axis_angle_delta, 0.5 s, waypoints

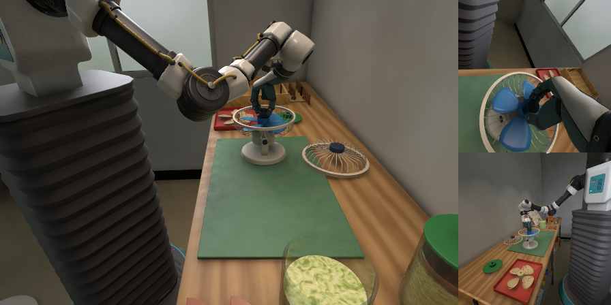R 440 -357 177, 0 0 -100, 15 99 0, 27, tips 15 24 124, 24 66 126, 6 67 126, -10 40 66, -21 39 60. Base. Camera -258 -802 490, 66 57 -49, 63 -77 -5

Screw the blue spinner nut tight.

position: 0.0 0.0 0.0; rotation: 0.00 0.00 -1.00 16.7; gripper: 1.0; thumb: 0.1 1.4 -0.3; index: -0.1 -0.8 -0.2; middle: 0.0 -0.8 -0.3; ring: 0.0 0.0 -0.3; little: 0.1 0.0 -0.4
base: 0.0 0.0 0.0
